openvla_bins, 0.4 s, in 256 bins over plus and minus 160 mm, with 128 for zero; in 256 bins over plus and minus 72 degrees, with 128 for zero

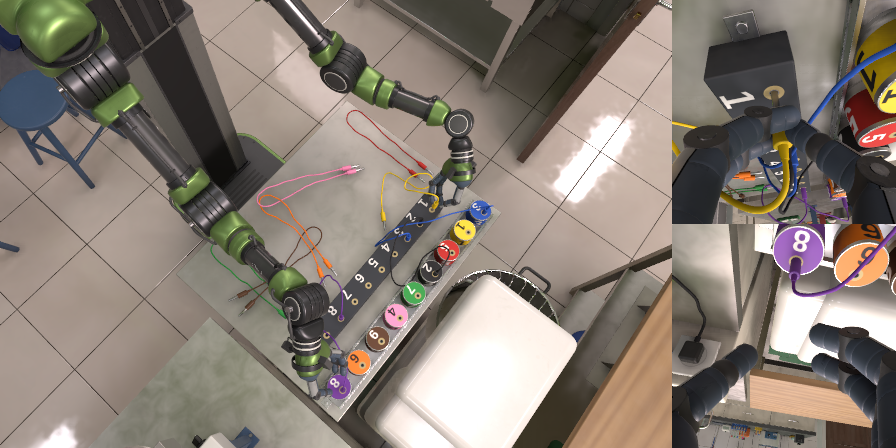R -7 356 1091, 38 63 68, 44 -77 46, 36, tips 0 -27 146, 12 26 147, -12 26 146. L 297 -65 1382, -31 68 66, 59 69 -43, 0, tips 0 10 145, 12 2 143, -12 -13 147. Base. Camera 1369, 1 -33 -94

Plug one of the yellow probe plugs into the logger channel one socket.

128 128 128 128 128 128 73 128 128 128 128 128 128 128 128 128 128 130 134 128 128 128 0 128 128 128 128 128 128 128 128 128 128 128 128
